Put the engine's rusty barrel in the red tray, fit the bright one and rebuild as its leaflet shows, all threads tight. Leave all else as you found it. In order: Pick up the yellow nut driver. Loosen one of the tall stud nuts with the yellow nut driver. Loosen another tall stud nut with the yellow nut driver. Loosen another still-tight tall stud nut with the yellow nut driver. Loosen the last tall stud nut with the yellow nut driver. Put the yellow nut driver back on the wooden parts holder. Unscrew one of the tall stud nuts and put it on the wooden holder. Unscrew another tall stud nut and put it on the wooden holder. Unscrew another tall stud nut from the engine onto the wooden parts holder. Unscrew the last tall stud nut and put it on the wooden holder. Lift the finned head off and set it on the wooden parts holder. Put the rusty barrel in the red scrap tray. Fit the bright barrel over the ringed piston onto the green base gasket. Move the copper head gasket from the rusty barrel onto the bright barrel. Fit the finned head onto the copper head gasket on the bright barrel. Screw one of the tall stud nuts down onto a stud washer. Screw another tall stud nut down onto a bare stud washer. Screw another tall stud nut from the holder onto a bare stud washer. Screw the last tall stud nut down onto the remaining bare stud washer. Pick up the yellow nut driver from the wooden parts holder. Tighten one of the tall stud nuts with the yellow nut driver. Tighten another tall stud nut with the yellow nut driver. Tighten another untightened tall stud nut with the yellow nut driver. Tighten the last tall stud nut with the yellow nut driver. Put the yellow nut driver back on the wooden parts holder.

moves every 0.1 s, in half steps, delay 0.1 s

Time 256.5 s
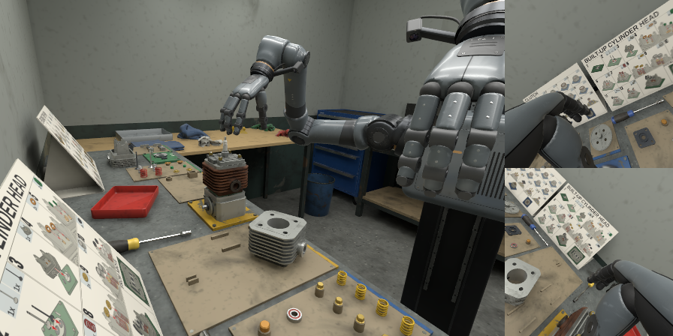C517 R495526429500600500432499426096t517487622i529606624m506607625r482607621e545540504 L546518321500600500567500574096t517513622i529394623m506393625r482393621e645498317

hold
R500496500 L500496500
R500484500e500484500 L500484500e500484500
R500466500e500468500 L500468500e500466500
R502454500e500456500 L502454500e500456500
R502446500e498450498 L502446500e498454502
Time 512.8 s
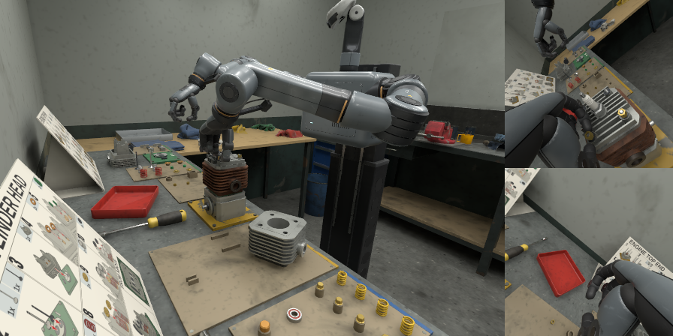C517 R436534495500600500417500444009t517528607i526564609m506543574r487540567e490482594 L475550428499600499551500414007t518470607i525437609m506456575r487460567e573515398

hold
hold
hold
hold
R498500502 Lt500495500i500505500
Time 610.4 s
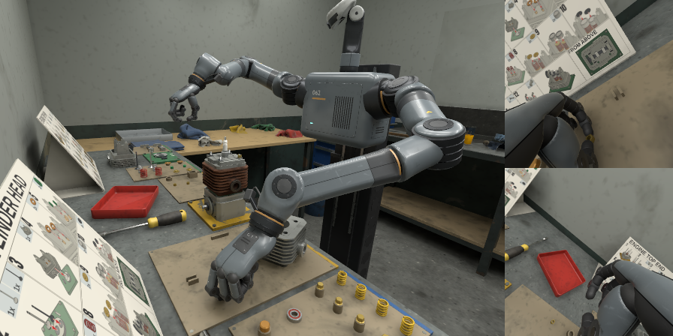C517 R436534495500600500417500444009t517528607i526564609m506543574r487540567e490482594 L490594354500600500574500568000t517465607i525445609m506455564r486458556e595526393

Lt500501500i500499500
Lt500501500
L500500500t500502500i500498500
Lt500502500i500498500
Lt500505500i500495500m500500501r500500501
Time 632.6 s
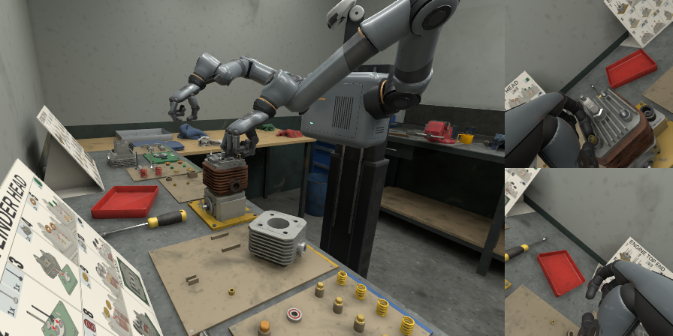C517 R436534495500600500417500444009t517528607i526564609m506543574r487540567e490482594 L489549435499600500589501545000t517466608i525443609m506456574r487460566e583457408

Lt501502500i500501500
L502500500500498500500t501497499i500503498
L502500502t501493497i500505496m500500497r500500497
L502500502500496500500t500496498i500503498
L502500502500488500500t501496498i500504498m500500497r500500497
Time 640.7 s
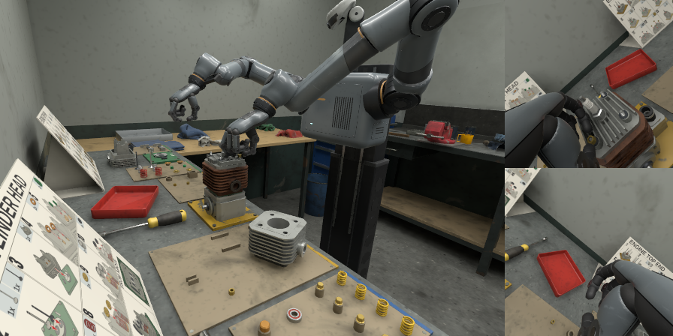C517 R436534495500600500417500444009t517528607i526564609m506543574r487540567e490482594 L489549435499600500589501545006t517470607i525439609m506456575r487460567e583458408

Lt500496500i499505500
Lt500497500i499505500
L500500500500498500500t500502500i499505500
Lt500501499i500501499
Lt501497498i500503497m500500499r500500499
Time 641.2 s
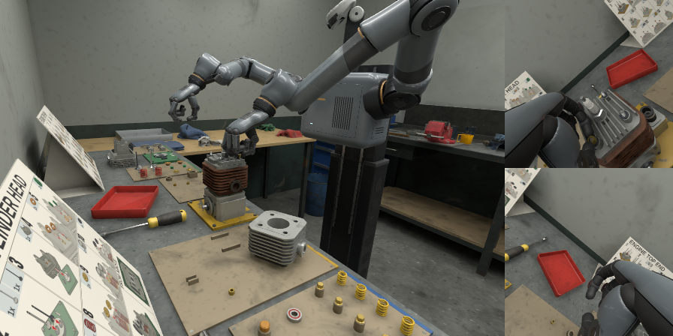C517 R436534495500600500417500444009t517528607i526564609m506543574r487540567e490482594 L489549435499600500589501546000t517468608i525445610m506456575r487460567e583458408

L502502502500498500500t501493497i499506495m500500497r500500497
L502500502500496500500t501494498i500505497e497494506
L502500500500488500500t501495499i500505498m500500497r500500497e493492511
L502500502500448500500t501495498m500500497r500500497
L504500502502406500500t501497499i500504498m500500497r500500497e436486552
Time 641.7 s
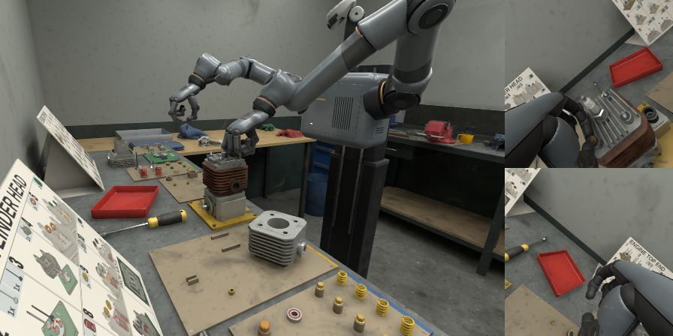C517 R436534495500600500417500444009t517528607i526564609m506543574r487540567e490483594 L489549435499600500579500561000t517466607i525445609m506456570r487460562e580456411

L504500504500386498500t501496499m500500497r500500497
L502500506498382498500t502495498i500504498m500500497r500500497e415502569
L500500506500380498500t502494498i500504498m500500497
L499500506500380500500t503493497i500505497m500500497r500499498e425528560
L497500506500382498500t503492497i499506497
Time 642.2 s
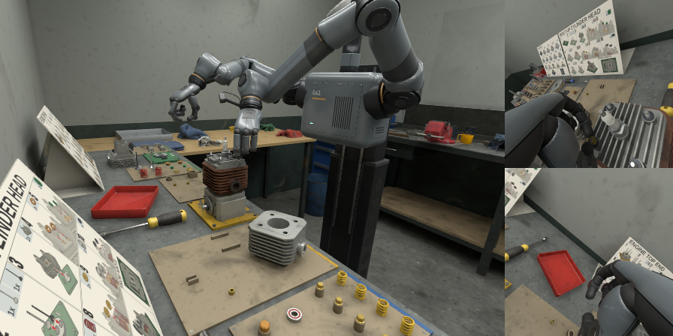C517 R437534495500600500417500444009t517528607i526564609m506543574r487540567e490482594 L491549436499600500482500598000t515466607i525446608m506456566r487459558e560458427

L494500504500390498500t503491496i499507496m500499498r500499499
L494500502500430498500r500499499
Lt504492496r500499499
L496500498500496500500r500499499
hold
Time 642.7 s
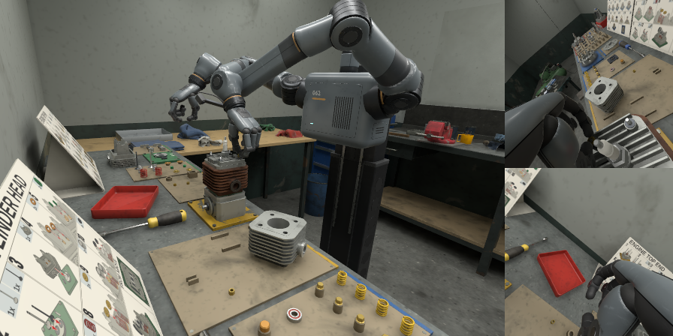C517 R437534495500600500417500444009t517528607i526564609m506543574r487540567e490482594 L491549437500600500435500576000t515466607i525446608m506455564r486458557e552464432

L498500500
hold
hold
L498500498
L500500500
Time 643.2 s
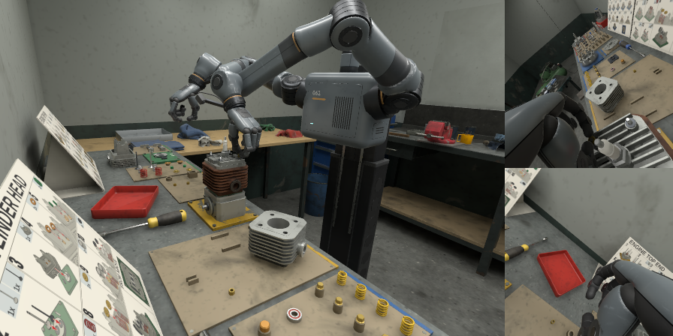C517 R436534495500600500417500444009t517528607i526564609m506543574r487540567e490482594 L491549437500600500435500576000t516466607i525446608m506455564r486457556e552464432

hold
hold
hold
hold
L496500498500504500500t502496498i500503498
L494500497500514500500t500501500i500499500
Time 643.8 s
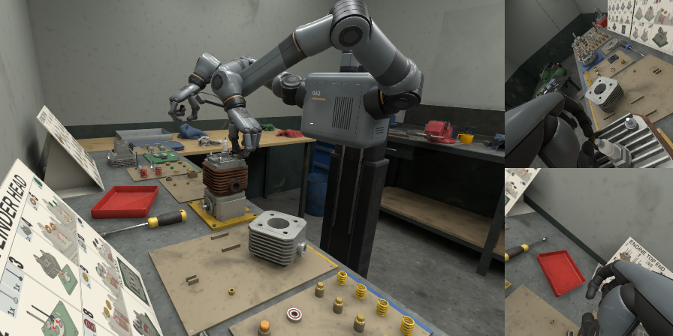C517 R436534495500600500417500444009t517528607i526564609m506543574r487540567e490482594 L491549437500600500436500577000t516466607i525446609m506455564r486457556e552464432

L496500494500554502500
L495500492500596502500t500502500i500498500
L499502492500614500500t500503500i500498500e559462459
L501502494500618500500t500504500i500497500e568466452
L502500496500618502500t501505500i501494500m500501505r500501504
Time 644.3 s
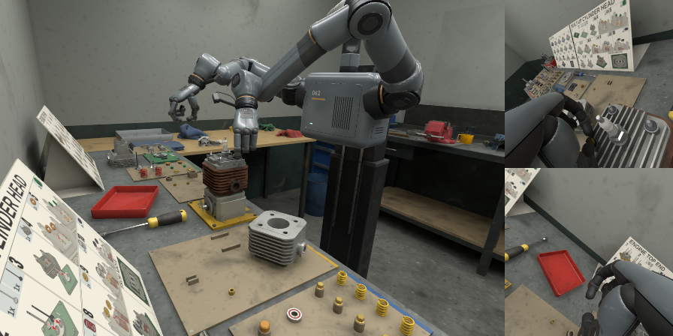C517 R436534495500600500417500444009t517528607i526564609m506543574r487540567e490482594 L490549435500600500513500599004t516470607i525443609m506455564r486457556e564457424

L498500496500618502500t501503500m500500506r500502506e583492433
L498502496500618500500t501499500m500500506r500502507
L498500498500610500500m500500506r500501505e577514439
L500500498502570502500m500501505r500500504
L500500498
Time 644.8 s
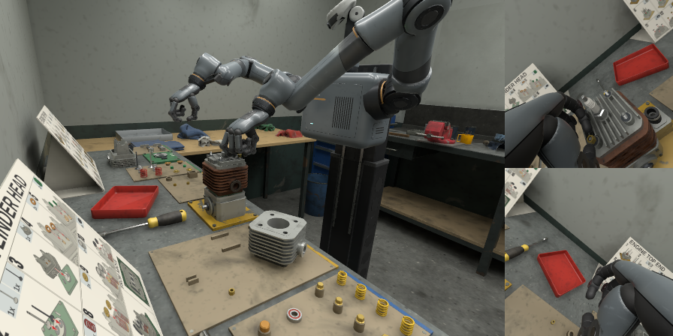C517 R436534495500600500417500444009t517528607i526564609m506543574r487540567e490482594 L490549435500600499589500546007t517470607i525438609m506456573r487460565e583458409

Lr500500502
hold
hold
hold
Lt500496500i500504500
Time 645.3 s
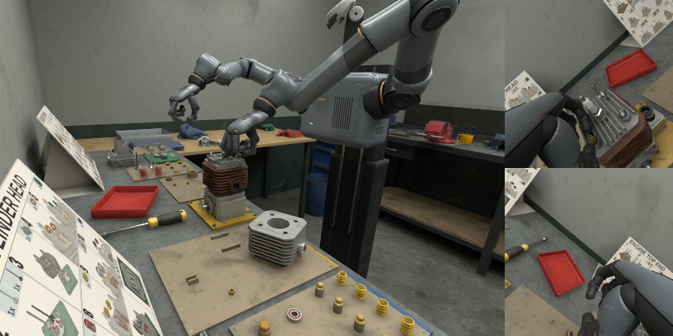C517 R436534495500600500417500444009t517528607i526564609m506543574r487540567e490482594 L489549435500600500589500545006t517470607i525438609m506457574r487460567e583458408

hold
Lt500496500i500504500
Lt500497500i500505500
hold
Lt500502500i500500501
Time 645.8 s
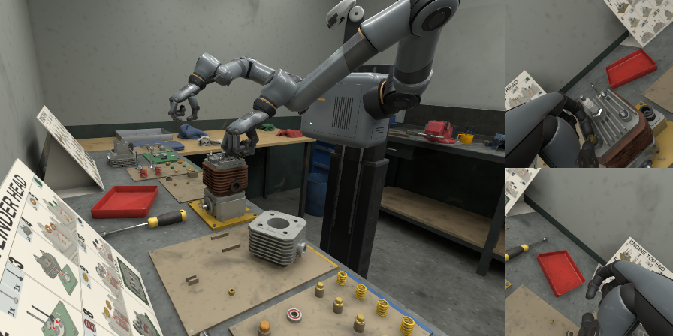C517 R436534495500600500417500444009t517528607i526564609m506543574r487540567e490482594 L489549435500600500589500545000t517466608i525444609m506457574r487460567e583458408

L500500500500498500500t501499498i500502498r500500499
Lt501495497i500505496m500500497r500500497
L500500500500498500500t501492496i499508495
L502500500500488500500m500500497r500500497
L502500502500448500500t501494498i500505498m500500497r500500497e464488529
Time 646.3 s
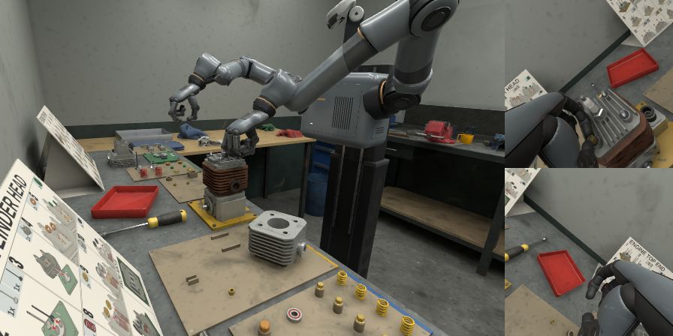C517 R436534495500600500417500444009t517528607i526564609m506543574r487540567e490482594 L489549435500600500587500550000t517466606i525444608m506457571r487460564e583458408

L504500502500406500500t501497499i500503499m500500497r500500497
L504500504500386500500m500500497r500500497e419490567
L502500506500380498500t502495499i500504499m500500497r500500497
L499498506498380498500t503495498i500504498m500500497
L497500506498382498500t503494498i500504498m500500497r500499498e423526561
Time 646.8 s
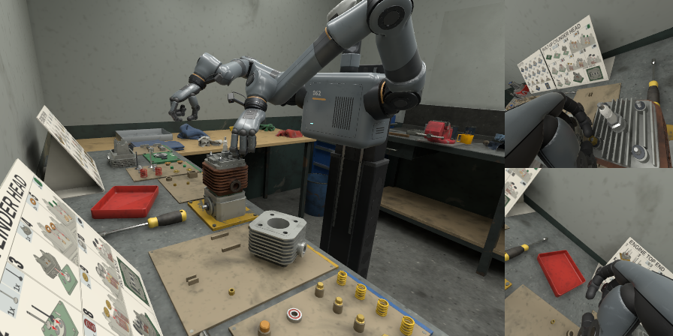C517 R437534495500600500417500444009t517528607i526564609m506543574r487540567e490482594 L491549435499600500504500600000t515465607i525447608m506456567r487460559e564457423

L497500506500382498500t503493497i499505497r500499498
L494500504500388498500t504492497m500499498e444534549
L492500503500430498500r500499499
L494500499500474500500t504491496i499508496m500499499
L494500497r500499499
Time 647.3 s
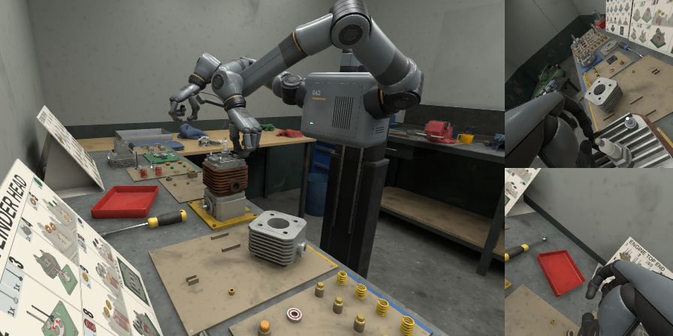C517 R436534496500600500417500444009t517528607i526564609m506543574r487540567e490482594 L491549437500600500435500576000t514463607i525446608m506455564r487458557e552463433

hold
L498502498
hold
hold
hold
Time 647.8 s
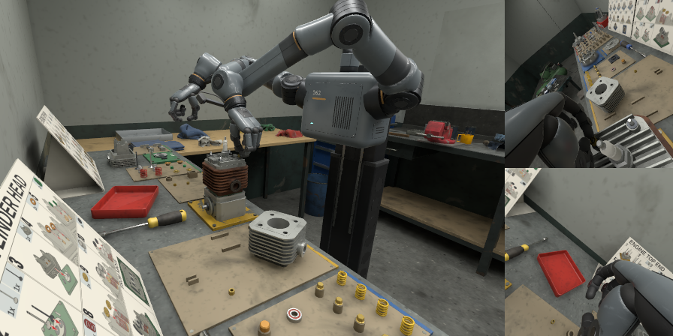C517 R437534495500600500417500444009t517528607i526564609m506543574r487540567e490482594 L491549437500600499434500575000t515458604i524448608m506455564r486457556e553463433

hold
L494502500t503496500i499508496
Li499507496
L492502499500504500500t503500500i500503497m500500502r500501503
L490502499500516500500t503507502i501495499m500500506r500501505
L490504497500556500500t502512503i501490501m500502509r500503507
L491502493500596502500t502513504i501490501m500501508r500502507
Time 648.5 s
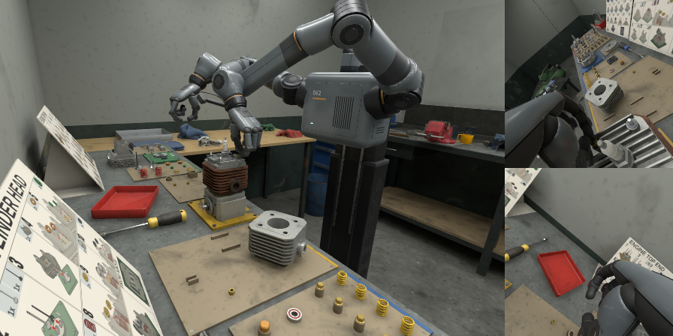C517 R437534495500600500417500444009t517528607i526564609m506543574r487540567e490482594 L491549437500600499442501582000t515459604i525446607m506456568r487459560e554462432

L491502491500616502500t504512504m500500506r500500506e559460459
L495502492500620500500r500499503e568464452
L500500496500620500500t500501500e575476442
L500500498502620500500t499498499
L500500498502620500500e585506431
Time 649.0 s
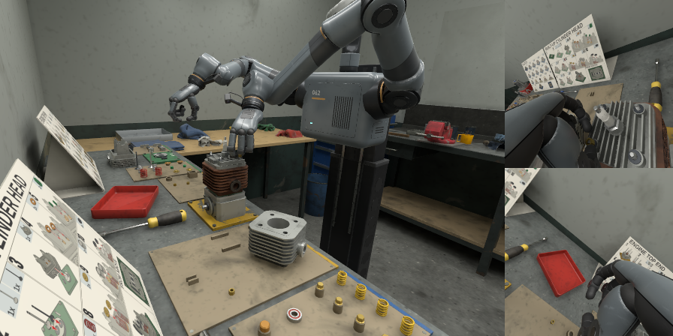C517 R436534495500600500417500444009t517528607i526564609m506543574r487540567e490482594 L489549435500600499544500590008t518472608i525437608m506456575r487459566e572455417

L498502498500612502500
L498500500500572502500
hold
hold
hold
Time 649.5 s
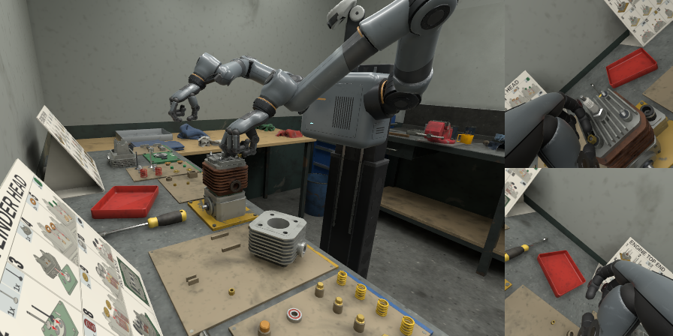C517 R436534495500600500417500444009t517528607i526564609m506543574r487540567e490482594 L489549435500600500589500545007t517470608i525437608m506456575r487459566e583457409

hold
L502500498
Lt500496500i499504500
hold
Li499504500
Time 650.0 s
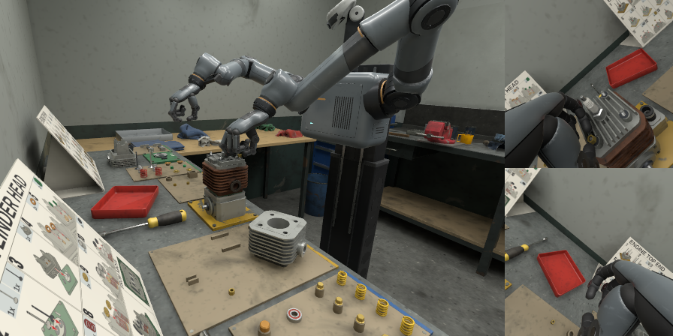C517 R436534495500600500417500444009t517528607i526564609m506543574r487540567e490482594 L489549435500600500589500545004t517468608i525439609m506456575r487459566e583457409

Lt500497500i499504500
Lt500502500i499504500
Li499505500
Lt501499499i500501499
L500500500500498500500t501495498i500502498m500500497r500500498
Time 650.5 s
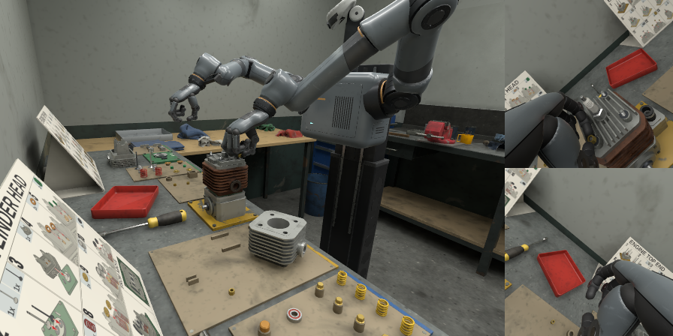C517 R436534495500600500417500444009t517528607i526564609m506543574r487540567e490482594 L489549435500600500589500545001t517468608i525445609m506456575r487459566e583457409

Li500502498r500500497
L500500502500496500500i500503499m500500497
L502500502500470500500m500500497r500500497e479490518
L502500502500424500500m500500497r500500497
L502500504500392500500t501496499i500504498m500500497e427486562
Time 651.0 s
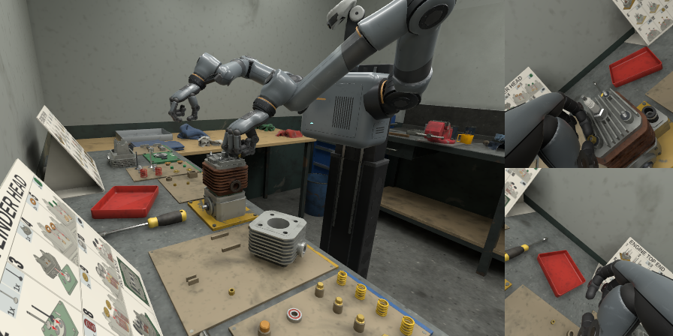C517 R436534495500600500417500444009t517528607i526564609m506543574r487540567e490482594 L490549435500600500580500561000t517466607i525445608m506456571r487459563e578456413

L502500506500382500500t502494498i500504497m500500497r500500497
L500498506500380498500i500505497m500500497e419508569
L500500504500380498500t502492497i499506497m500500497r500499497
L498500504498382498500t503491496i500507496m500500497
L496500504500382498500m500500497r500499498e436542546
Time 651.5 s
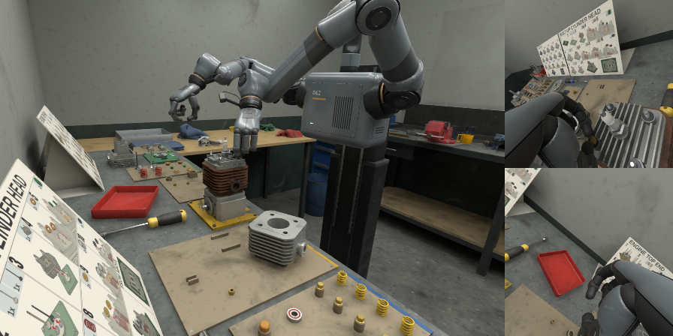C517 R436534495500600500417500444009t517528607i526564609m506543574r487540567e490482594 L491549436499600500493499600000t516466607i525446608m506456566r487459559e562457426

L496500502500408498500m500499498r500499499
L496500500500454498500r500499499
hold
hold
hold
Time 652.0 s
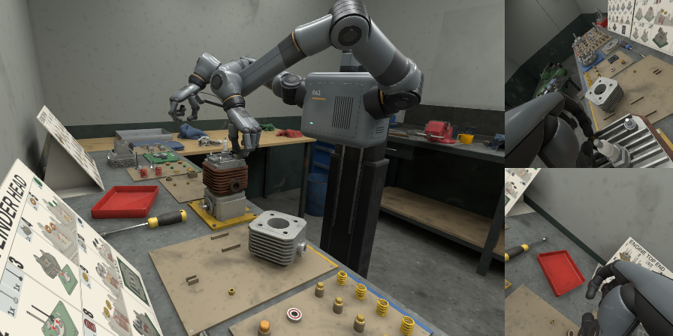C517 R436534495500600500417500444009t517528607i526564609m506543574r487540567e490482594 L491549437500600499435501576000t515465607i525446608m506455564r486457557e552464433

L496500498500504500500t502495498i500504498
L496500496500516500500t499500500i500501500
L496500494500554502500t500501500i500499500
L497500492500596502500t500502500i500498500e546462472
L501502494500614500500t501503500i500497500e561458461
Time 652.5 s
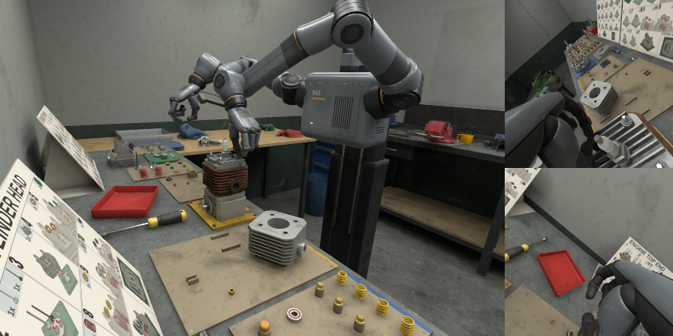C517 R436534495500600500417500444009t517528607i526564609m506543574r487540567e490482594 L490549436500600499459500591000t514466608i525445609m506455564r486457557e557459430

L501500494500618500500t501503500i500497500
L500500494502618500500t502504500i501494500m500501504r500501504e575478440
L498502496502618500500t502502500m500500506r500501505
L496502498502620502500t501500500m500500506r500501505e585506431
L498502498500612502500t501499500m500500506r500501505
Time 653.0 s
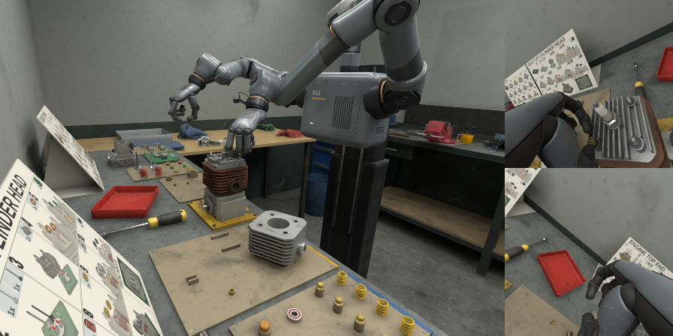C517 R436534495500600500417500444009t517528607i526564609m506543574r487540567e490482594 L490549435501600500554500584007t516471607i525439608m506456567r487458560e572455417

L500500498500570502500m500501505r500501505
Lm500501504
hold
Lm500500501
hold
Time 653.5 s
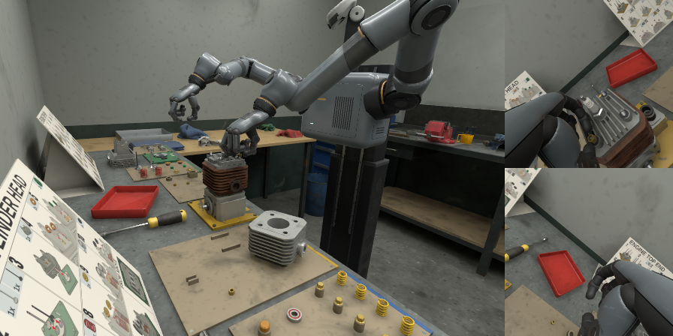C517 R436534495500600500417500444009t517528607i526564609m506543574r487540567e490482594 L489549435500600500589500545006t517470607i525438609m506457574r487459566e583457409

hold
Lt500495500i500504500
hold
Li500505500
Lt500502500i500505500
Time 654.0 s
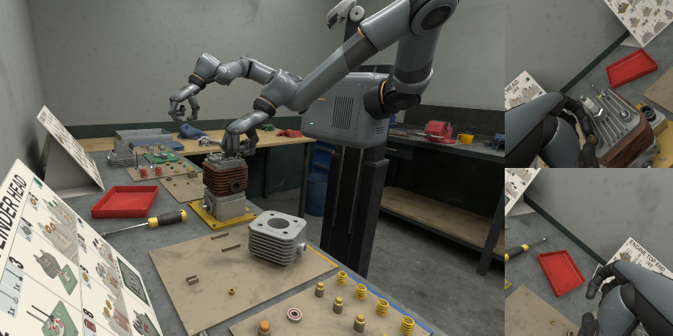C517 R436534495500600500417500444009t517528607i526564609m506543574r487540567e490482594 L489549435500600500589500545001t517466608i525441609m506456575r487459566e583457409

Li499505500
Lt500501500i500500501
L502500500t501497498i500502498m500500499
L502500500500498500500t501493497i500505496m500500497r500500497
L502500500500496500500t501491496i499508495
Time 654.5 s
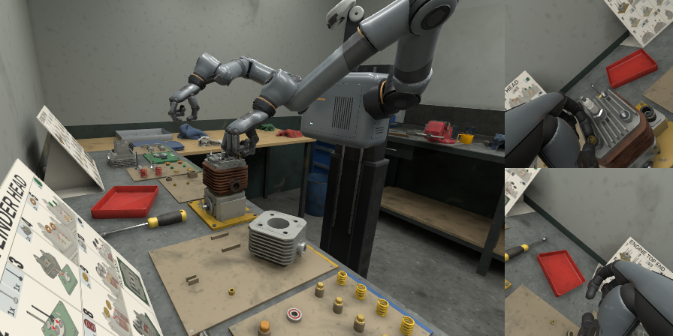C517 R436534495500600500417500444009t517528607i526564609m506543574r487540567e490482594 L489549435500600500589500546001t517467607i525444609m506456575r487459566e583457409

L502500502500488500500m500500497r500500497
L502498502500448500500t502492497m500500497r500500497e466486529
L504498502500406500500i499508496m500500497
L502498506500386500500t503492497m500500497r500500497e419488567
L501498508500380500500t503492497i500507497m500500497r500500497
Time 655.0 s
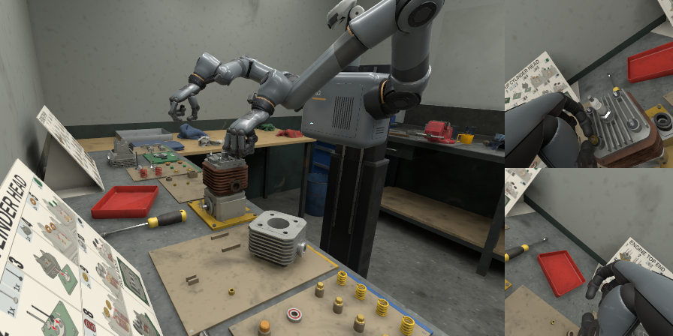C517 R437534495500600500417500444009t517528607i526564609m506543574r487540567e490482594 L490549434500600501557500582000t516464606i525447607m506456569r487459561e572455418

L499498510498380498500e417516569
L497502510500382498500t503494499i500506497m500500497r500499498e423528563
L495502510500382498500t503495499i500506497m500500497r500499498e432538552
L493502511500390498500i499507497e441544541
R496502500 L491502509500430498500t504496499m500499498r500499499
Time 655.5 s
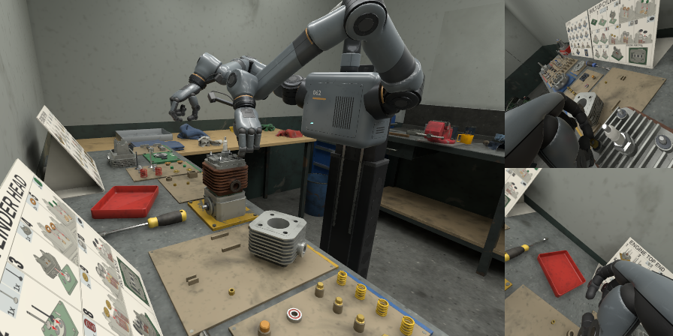C517 R437534495500600500417500444009t517528607i526564609m506543574r487540567e490482594 L491549436499600500451500587000t515457604i524449607m506456564r487458557e554462432

L490502503
Lt504496499i499508496
hold
L496502500500500500500
Lt504496498i499509495
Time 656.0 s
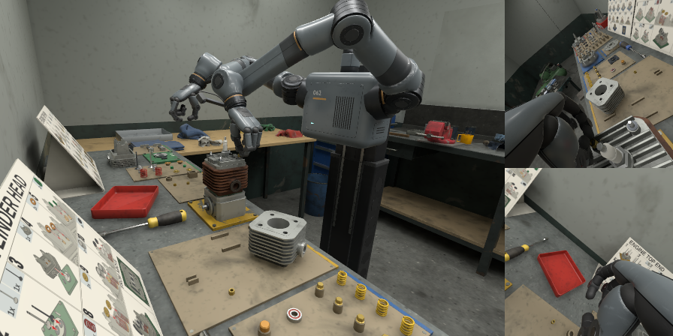C517 R437534495500600500417500444009t517528607i526564609m506543574r487540567e490482594 L491548436500600499435501576000t515456605i524449608m506455563r486458557e553463433

Lt504495498
hold
L498500500500500500500
hold
hold
hold
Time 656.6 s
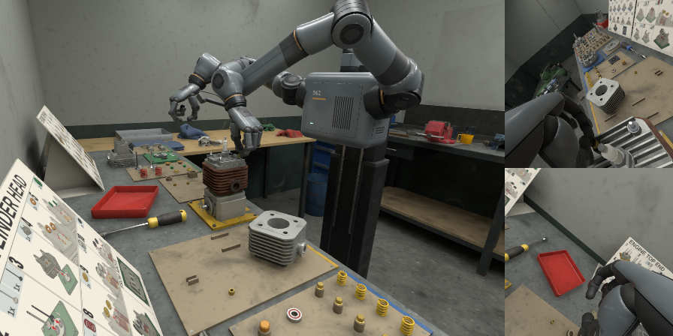C517 R436534495500600500417500444009t517528607i526564609m506543574r487540567e490482594 L492548436500600499435501576000t515457606i524450608m506455563r486458557e553463433

L500500500t503495497
Li499507495
Lt503496497
hold
Li500506495
L496500500500502500500t502497498i500504496m500500501
L492502503500506500500t501504500i500497499m500501505r500501504
L490504501502528500500t501512502i501488501m500499507r500503507
L492504499502572502500t501516503i502485502m500501509r500502507
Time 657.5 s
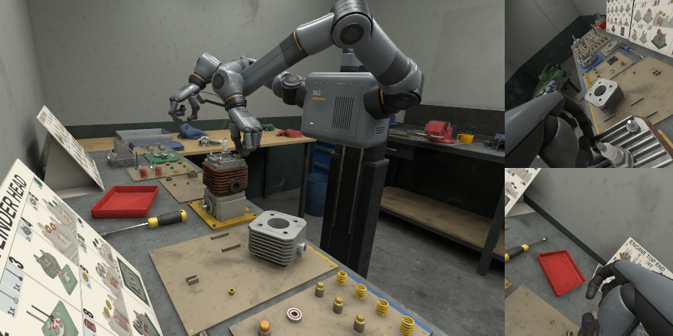C517 R437534495500600500417500444009t517528607i526564609m506543574r487540567e490482594 L491549436500600500442501581000t514459604i525446607m506456568r487459560e553462432

L494502495500606502500t502515504m500500507r500500506e549462468
L494502495498618500500t504510503i500495501
L498500496500620500500t502502500m500500502r500500502
L502498496500620502500t501498500i500501500e581482437
L502500496500618502500
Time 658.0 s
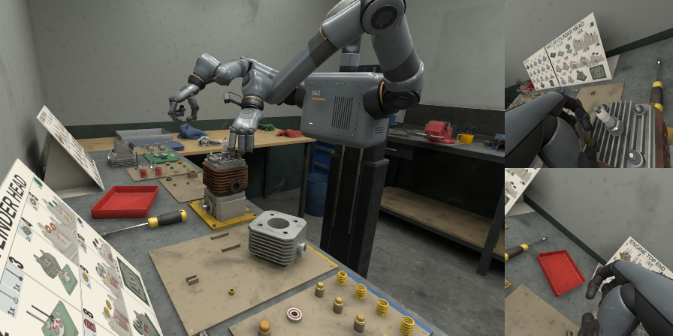C517 R436534495500600500417500444009t517528607i526564609m506543574r487540567e490482594 L489549435500600500542500591011t517473608i526435609m506456575r487460566e570455419

L500500498502618500500t500498500i500501500e585510433
L498502498502596500500i500501500
L500500498500552502500t500499500
L500500498t500499500i500501500
Lt500499500
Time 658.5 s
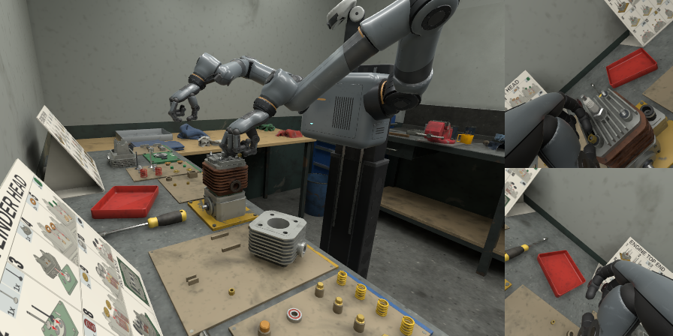C517 R436534495500600500417500444009t517528607i526564609m506543574r487540567e490482594 L489549435500600500589500545008t517471608i525437609m506456575r487460567e583457408

hold
hold
hold
L500500500
hold
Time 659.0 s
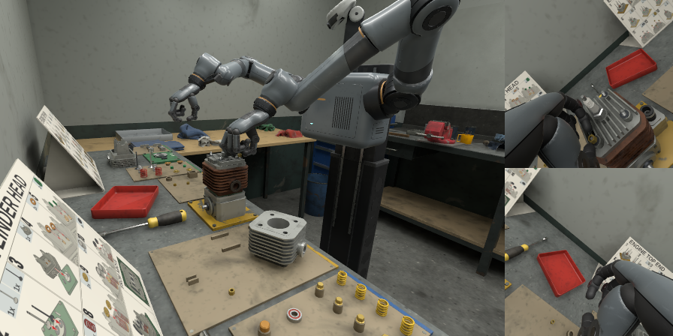C517 R436534495500600500417500444009t517528607i526564609m506543574r487540567e490482594 L489549435500600500589500545007t517470608i525437609m506456575r487460567e583457408

hold
L500500502
hold
Lt500499500i500503500
Lt500496500i500505500
Li500505500
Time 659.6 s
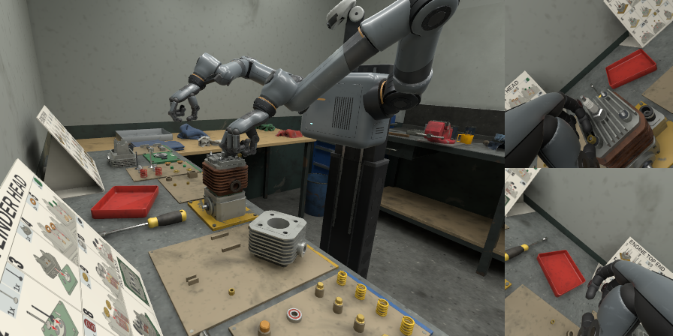C517 R436534495500600500417500444009t517528607i526564609m506543574r487540567e490482594 L489549435500600500589500545006t517470608i525439609m506456575r487460567e583457408

Lt500496500i500506500
Li500506500
Lt500502500i500503500
L500500500500498500500t501499498i500503497m500500499
Lt501495496i500505495m500500497r500500497
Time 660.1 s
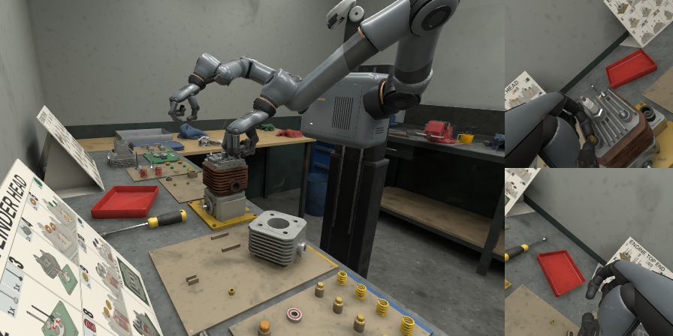C517 R436534495500600500417500444009t517528607i526564609m506543574r487540567e490482594 L489549435500600500589500545000t517467608i525444610m506456575r487460567e583457408

L502500500500498500500t501491496i499508495
L502500500500498500500m500500497r500500497
L502500500500490500500t501492497i499508496m500500497r500500497
L502500502500452500500t502492497m500500497r500500497e468486527
L504500502500408500500m500500497r500500497
